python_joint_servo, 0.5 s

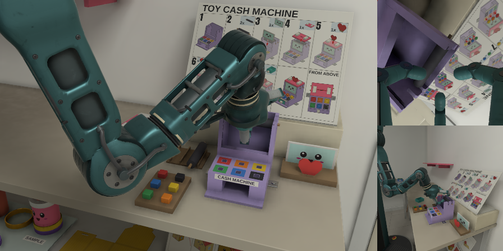R joints 0 11 116 14 -107 -36, 548 111 154, 68 59 -44, 29 33 90, 48, tips 0 -33 136, 28 16 137, -28 16 136. Torso joints 662. Base. Camera 31 -450 456, 49 77 -42, 85 -52 3
arm.servo_j([0.003, 0.197, 2.021, 0.252, -1.859, -0.636])
arm.gripper.move(0.048)
arm.move_thumb(0.000, -0.033, 0.136)
arm.move_index(0.028, 0.016, 0.137)
arm.move_middle(-0.028, 0.016, 0.136)
torso.move(0.662)
base.move(0.000, 0.000, 0.000)

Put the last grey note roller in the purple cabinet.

arm.servo_j([-0.251, 0.274, 2.083, -0.322, -1.927, -1.026])
